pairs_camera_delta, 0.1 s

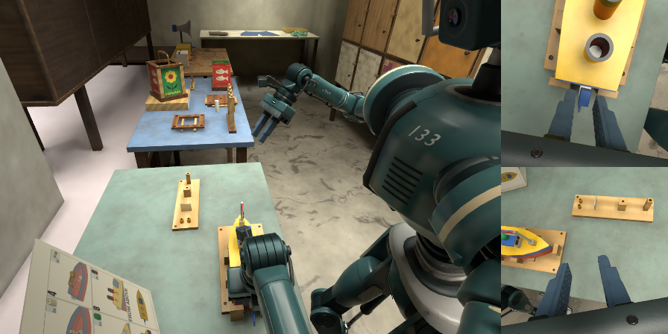R 25 -96 844, -56 81 20, -46 -49 74, 33. L 7 276 584, -6 67 74, 99 -5 12, 22. Base. Camera 1441, 2 -84 -54

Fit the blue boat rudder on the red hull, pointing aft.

R: position x=+0 y=+0 z=+0 | L: position x=+0 y=-10 z=-7 | base forward=+0 left=+0 turn_left=+0.0
